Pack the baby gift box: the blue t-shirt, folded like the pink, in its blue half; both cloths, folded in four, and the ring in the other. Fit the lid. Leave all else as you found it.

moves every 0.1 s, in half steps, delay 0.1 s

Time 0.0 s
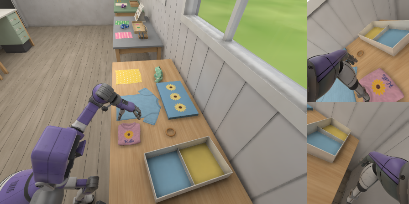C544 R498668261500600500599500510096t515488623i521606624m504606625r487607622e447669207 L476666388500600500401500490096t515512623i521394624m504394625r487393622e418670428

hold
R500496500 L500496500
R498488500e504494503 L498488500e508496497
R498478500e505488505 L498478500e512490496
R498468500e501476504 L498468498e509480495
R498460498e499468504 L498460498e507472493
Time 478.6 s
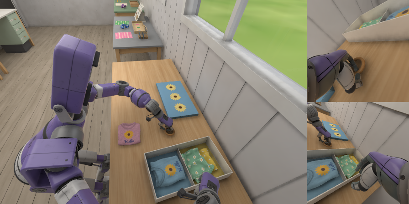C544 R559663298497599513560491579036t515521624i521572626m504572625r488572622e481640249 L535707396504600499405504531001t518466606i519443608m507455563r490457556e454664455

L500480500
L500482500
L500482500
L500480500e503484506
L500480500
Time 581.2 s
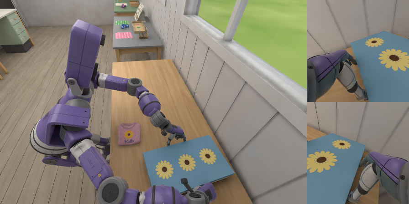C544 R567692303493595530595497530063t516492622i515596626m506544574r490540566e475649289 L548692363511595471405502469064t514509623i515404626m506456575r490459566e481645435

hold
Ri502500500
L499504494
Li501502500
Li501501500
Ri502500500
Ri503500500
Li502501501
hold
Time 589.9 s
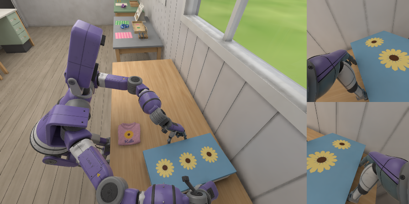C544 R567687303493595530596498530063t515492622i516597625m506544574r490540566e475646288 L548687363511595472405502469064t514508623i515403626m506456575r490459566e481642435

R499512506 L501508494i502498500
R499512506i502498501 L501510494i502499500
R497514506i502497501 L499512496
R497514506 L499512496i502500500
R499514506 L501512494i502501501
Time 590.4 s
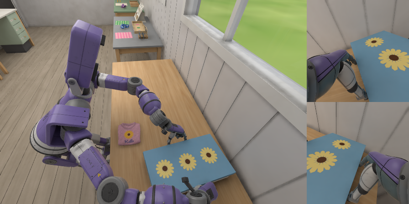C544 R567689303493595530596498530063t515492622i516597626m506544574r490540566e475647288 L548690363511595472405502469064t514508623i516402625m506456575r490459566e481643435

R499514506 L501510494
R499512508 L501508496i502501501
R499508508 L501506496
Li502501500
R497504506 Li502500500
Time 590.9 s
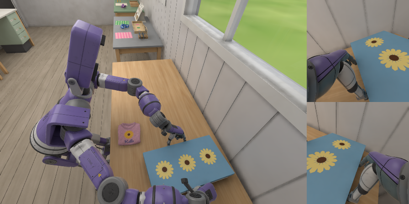C544 R567692303493595530595498530063t515492622i515596626m506544574r490540566e475648288 L548692363511595472405502469064t514508623i516403626m506456575r490459566e481645435

Li502499500
Ri503497501 Li502499500
hold
hold
hold
Li502499500
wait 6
Ri503498501
hold
hold
hold
Ri503498500
Ri502499500
hold
hold
Ri503499501
hold
Ri503498501 Li501499500
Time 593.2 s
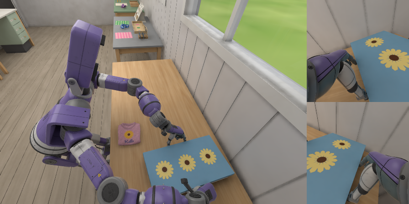C544 R567692303493595530595498530063t515492622i515597626m506544574r490540566e475649288 L548692363511595472405502469064t514508623i516403626m506456575r490459566e481645434

hold
Ri502499500
Li502498500
Ri502500500
Ri503500500 Li502498499
Li502498499
Ri503499501 Li502497499
hold
Ri502498501 Li502498500
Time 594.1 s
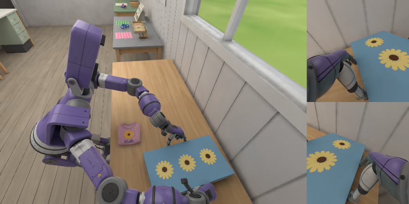C544 R567692303493595530595498530063t515492622i516597626m506544574r490540566e475649288 L548692363511595472405502469064t514508623i515402625m506456575r490459566e481645435

R499502506t500514503i500493500 L500500498t502488503i500508501
R500502500t500519503i500489500 L498500502t502483502i500513500
R501500496 L497498508
R503498490t500510500i500491499 L498496512t501490500i500510500
R502490488498498500500t500506499i500492499 L498488514500500502500t501492500e502486514
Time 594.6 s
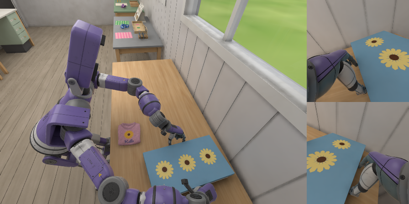C544 R567692302492595531595498530043t515508625i515588626m506544574r490540566e476648289 L548692363511595471405502470044t515494625i515413625m506456575r490459566e481645436

R499478492496500501500t500506499i500491499m500500499r500500499 L498478516503500504500t500497500i500505500
R496468499494500501500t500498500i500498500m501500500r500501500 L499468510504500503500t500497500i500504500
R495464505492500499500t500499500i500498500m500500501r500500501 L500464500506500503500t500498500
R496466513492500497500t500499500i500501500m500500501r500500501 L504464487508500503500t500496499i500506499m500500499
R493474525492500497500t500502500 L507472475510500503500t501484498i502517497m500500497r500500498
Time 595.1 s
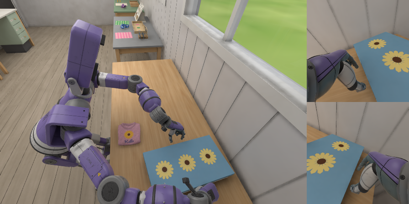C544 R567686301492596527595499531034t515513624i515579625m507544574r490540566e476646288 L547686366509596474405501470034t515487625i515421626m506456575r490459566e481641437

R488484534492500497500 L512484466510500503500t500498500i500502500m500501500r500501500
R487494540492500497500 L513492460508500503500t499504500i499493501m500500501
R489502536492500497500 L511500462508500503500
R491508525494500499500 L509508473506500501500t500504500
R494512517 L506514483
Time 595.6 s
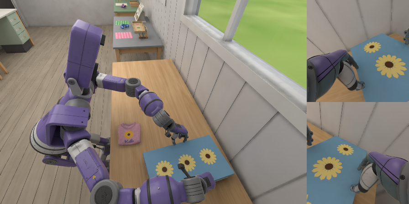C544 R565682309495598519595499531032t515515624i515579625m506544575r490540566e472644284 L550682358506598482405500470030t515484624i515422626m506456574r490460566e480637422

R499514508 L503514494
R500512502 L500512498
R500508500 L500510500
R500504500
hold
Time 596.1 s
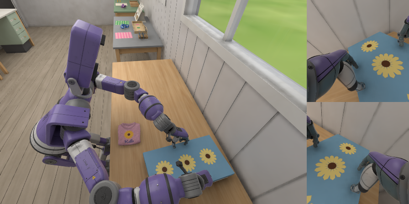C544 R564685311495598517595499531032t515515624i515579625m506544575r490540566e471645284 L550685356506598483405501470032t515486624i515421626m506456574r490460566e478638418

hold
hold
R500504500 L500504500
R500508500 L500508500
R500510500 L500510500
R500512500 L500510500
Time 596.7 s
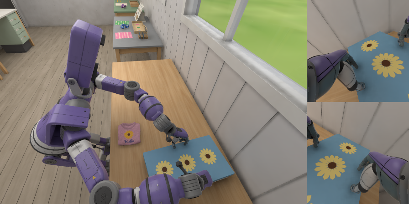C544 R564686311495598517595499531032t515515624i515579625m506544575r490540566e471646284 L550686356506598483405501470032t515486624i515421626m506456574r490460566e478639418

R500514500498500500500 L500512500
R500516500t500499500e496496497 L502514500
hold
L502514498502500500500
Lt499501501
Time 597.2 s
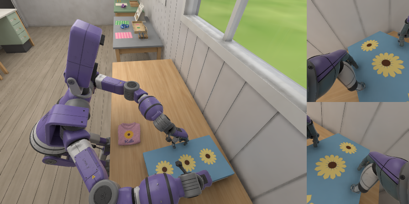C544 R564686311495599516595499530031t515515624i515579625m506544575r490540566e471645284 L550687356506598483405500470032t516485624i515421626m506456574r490460566e478639418

hold
hold
R502512498t500492501i500506501 L502510500t499507500i500495500
R502506498t500484500i500511500 L502504500t498514500i500490500
R501498496t500476499i500515500 L500496500t498523499i500485500
R497488496500502500500t500472497i500517499 L496484501t499529496i501487500e503484508
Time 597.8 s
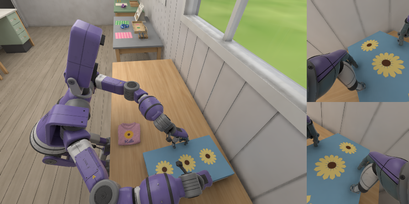C544 R564686311495599516595500531037t516512625i515585626m506544575r490540566e471645284 L551686356505598483405500470037t516488625i515416626m506456574r490460566e478639417

R497472494t500476494i500515498 L494472503500500500500t500523495i500485498
R496464497t500493498i500509498 L493464507t501508498i500489498
R494462497t499502501 L491462509500502500500t501499501
R492460497 L489462511t500496502
R483456494 L478458519500504502500t500497501
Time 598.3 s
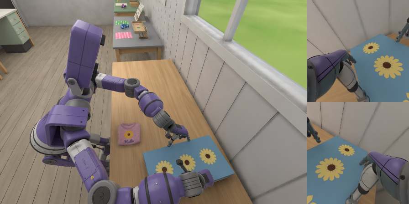C544 R563680310495599516595500530075t515484621i515605624m506544575r490540566e471643283 L549679357506598483405500470075t515516622i515394624m506456574r490460566e479635421

R473454493500498500500 L466456531502506502500
R461450495498494500500t501501500 L450452547506508501500e507458572
R451448494496490501500 L439452558508508503500e501444583
R445452493496490499500 L432458565506508503500e496454589
R443456493498490498500 L428464566507508505500e493470586
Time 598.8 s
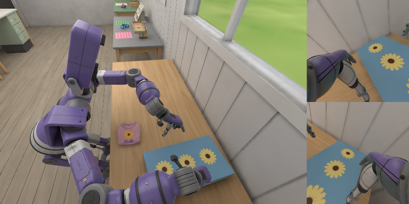C544 R555667309495599515594500533072t515488623i515605623m506544575r490540566e465638279 L539667367504599487403501475072t515513623i515394624m506456574r490460566e481626437

R443462497498490500500 L430468566507508505500e488476576
R444468501496492501500 L433472561506506503500e485478569
R444474503496492499500 L433476559506506503500e482480565
R442476506496492499500 L433480557506506503500
R448482507498492500500 L440484552
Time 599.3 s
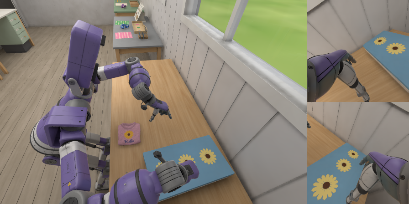C544 R540657308496599511591500541072t515488623i515605623m506544575r490540566e453634272 L520659384502600492402501482072t515513623i515394624m506456574r490460566e478619457

R457488508498494500500 L451492543504502503500
R469492506498496500500 L464494533
R476494505498496500500 L475496521502502502500
R488498502 L485498512
hold
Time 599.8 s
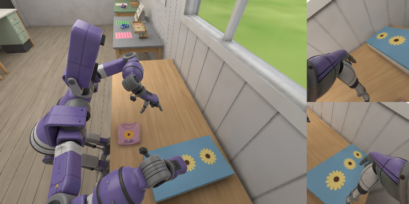C544 R529654310496600508589500545072t515488623i515605623m506544575r490540566e445631269 L508656395502600494401501484072t515513623i515394624m506456574r490460566e474617468

hold
hold
hold
hold
hold
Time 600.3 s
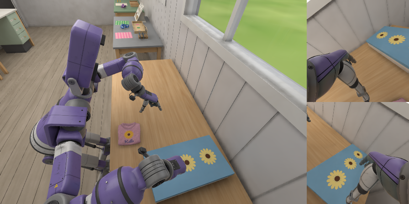C544 R529654310496600508589500546072t515488623i515605623m506544575r490540566e445631269 L508656395501600495401500484072t515513623i515394624m506456574r490460566e474617469

hold
hold
hold
hold
hold
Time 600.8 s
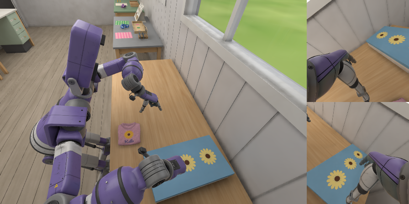C544 R529654310496600508589500546072t515488623i515605623m506544575r490540566e445631269 L508656395501600495401500484072t515513623i515394624m506456574r490460566e474617469

hold
hold
hold
hold
hold
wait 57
done
